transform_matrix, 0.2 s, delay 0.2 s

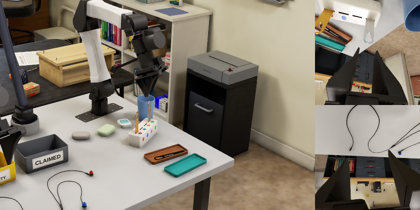R 325 -296 919, 52 2 -85, -20 98 -10, 75. L 301 318 960, 39 15 -91, -35 94 1, 30. Camera 1494 -913 1694, -62 67 -42, 72 69 4
right matrix: -0.830 -0.195 0.522 0.325 -0.218 0.976 0.019 -0.296 -0.513 -0.098 -0.853 0.919; gripper: 0.075
left matrix: -0.853 -0.348 0.388 0.301 -0.314 0.938 0.150 0.318 -0.417 0.006 -0.909 0.960; gripper: 0.030

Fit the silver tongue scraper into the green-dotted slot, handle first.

right matrix: -0.830 -0.195 0.522 0.326 -0.218 0.976 0.019 -0.296 -0.513 -0.098 -0.853 0.919
left matrix: -0.859 -0.344 0.379 0.295 -0.312 0.939 0.147 0.315 -0.407 0.008 -0.914 0.995
